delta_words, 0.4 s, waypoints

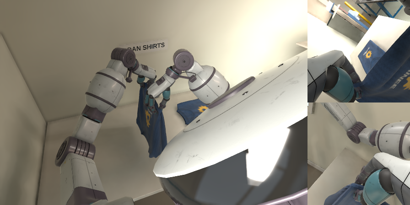R 17 559 665, 0 100 0, -95 0 -33, 4, tips 22 48 151, 31 72 154, 6 73 153. L -50 561 867, -13 92 36, -94 -1 -33, 1, tips 18 -48 152, 25 -70 154, 5 -69 154. Base. Camera 959, 0 62 79, 100 1 0

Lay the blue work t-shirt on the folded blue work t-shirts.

R right 11 up 22 away 4 tipaway 0 close 4t504532485i498478490m500489495 L right 12 up 20 away 4 tipaway 1 close 1t508465483i504524489m501511495 B500500500
